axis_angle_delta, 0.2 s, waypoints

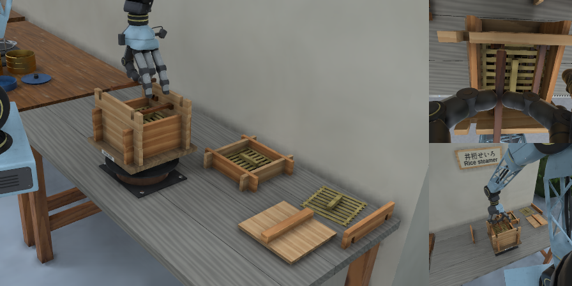R 533 235 304, -1 -6 -100, 25 -97 5, 5, tips 0 -16 158, 30 95 177, 0 12 160, -30 94 176. Base. Camera 79 -1117 847, 42 78 -46, 89 -44 6

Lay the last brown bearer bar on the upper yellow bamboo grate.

position: 0.2 0.4 -0.4; rotation: 0.76 -0.23 0.61 0.7; gripper: 0.0; thumb: 0.0 0.4 -0.2; index: 0.0 0.0 0.0; middle: 0.0 -0.5 -0.3; ring: 0.0 0.0 0.0
base: 0.0 0.0 0.0
